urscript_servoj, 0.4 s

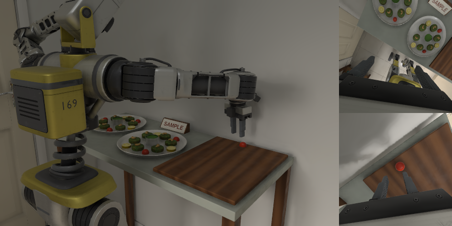R joints 83 38 -91 64 -97 80 -125, 576 -288 71, 8 -4 -100, -46 -89 0, 40. L joints 125 64 -70 140 -47 108 -83, 218 218 332, 14 3 -99, 20 -98 0, 110. Torso joints 453. Base. Camera -491 -678 462, 79 54 -27, 56 -83 0
servoj([1.4453, 0.6644, -1.5845, 1.1255, -1.6949, 1.3910, -2.1824]) # right
rq_move(163) # right
servoj([2.1850, 1.1165, -1.2141, 2.4510, -0.8125, 1.8919, -1.4499]) # left
rq_move(0) # left
set_torso([0.453])
set_base([0.000, 0.000, 0.0000])

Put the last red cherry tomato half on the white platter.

servoj([1.4198, 0.6694, -1.5848, 1.0523, -1.6994, 1.3488, -2.2722]) # right
